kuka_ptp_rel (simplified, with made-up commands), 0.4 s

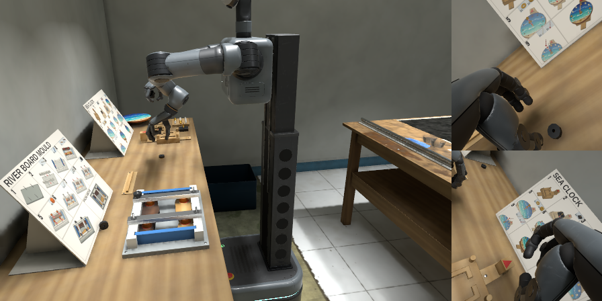R joints -35 89 24 118 101 -46 -22, 459 -422 214, 0 1 -100, 83 55 1, 11, tips 17 27 108, 26 65 109, 6 44 75, -13 40 66. L joints 88 17 -95 96 -133 78 -71, 428 -121 105, 1 1 -100, -100 -1 -1, 44, tips 17 -17 123, 26 -77 125, 6 -77 124, -13 -40 66. Torso joints 723. Base. Camera 318 1348 590, -13 -92 -36, -99 14 -2

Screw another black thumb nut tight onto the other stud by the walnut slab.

R: PTP_REL {A1 0.02, A2 -0.18, A3 -0.01, A4 -0.21, A5 0.20, A6 -0.10, A7 -0.38}
R: GRIP(11.2)
L: PTP_REL {A1 -3.11, A2 -4.07, A3 -2.83, A4 -5.09, A5 -3.12, A6 -2.19, A7 1.31}
